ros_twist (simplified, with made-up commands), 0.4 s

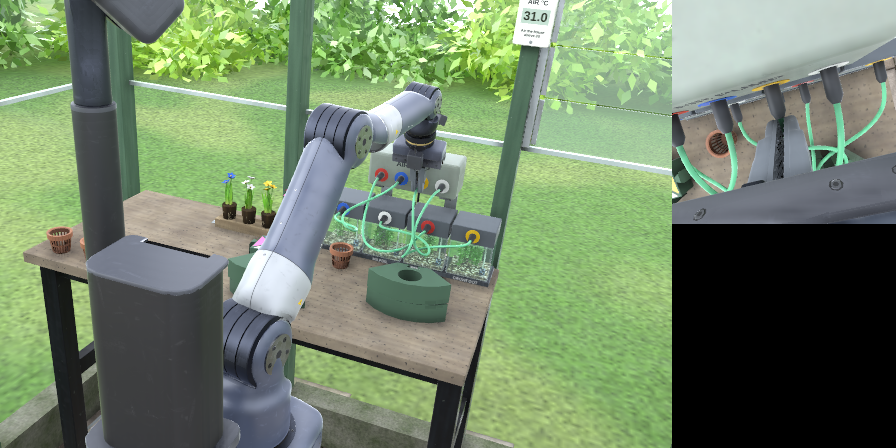R 695 -109 241, 32 0 -95, -1 -100 0, 4. Base. Camera -679 -376 746, 87 29 -41, 35 -94 7

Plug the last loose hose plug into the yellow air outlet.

twist: {linear: {x: 0.000, y: 0.000, z: -0.001}, angular: {x: 0.00, y: 0.01, z: 0.00}}
gripper: {position: 0.029}
cmd_vel: {linear: {x: -0.001, y: 0.000}, angular: {z: 0.000}}
